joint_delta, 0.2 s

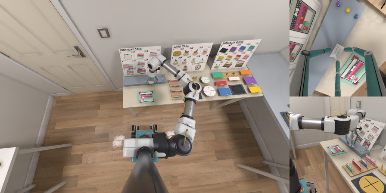R joints 90 28 -84 72 -95 92 40, 636 -80 63, 0 0 -100, -100 -7 0, 52, tips 0 -32 200, 28 16 199, -28 16 199. Torso joints 286. Base. Camera 113 -7 985, 36 0 -93, -2 -100 0

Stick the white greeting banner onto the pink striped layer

R490499496498494489499501t500499500i500500500m500500500 B500500500
